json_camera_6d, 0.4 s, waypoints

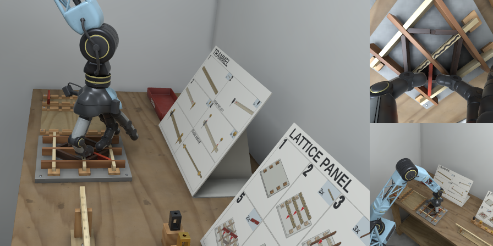R -227 70 1214, -11 92 37, 52 -26 81, 16, tips 0 -21 158, 30 122 159, 0 19 160, -30 124 157. Camera 569, 11 -92 -38
{"arm": {"position": [-0.227, 0.070, 1.214], "rotation": [-0.845, -0.288, 0.451, 0.523, -0.265, 0.810], "gripper": 0.016, "thumb": [0.000, -0.021, 0.158], "index": [0.030, 0.122, 0.159], "middle": [0.000, 0.019, 0.160], "ring": [-0.030, 0.124, 0.157]}}

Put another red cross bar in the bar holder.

{"arm": {"position": [-0.228, 0.074, 1.216], "rotation": [-0.845, -0.285, 0.453, 0.524, -0.265, 0.810], "gripper": 0.010, "thumb": [0.000, -0.017, 0.158], "index": [0.030, 0.125, 0.156], "middle": [0.000, 0.014, 0.160], "ring": [-0.030, 0.124, 0.158]}}
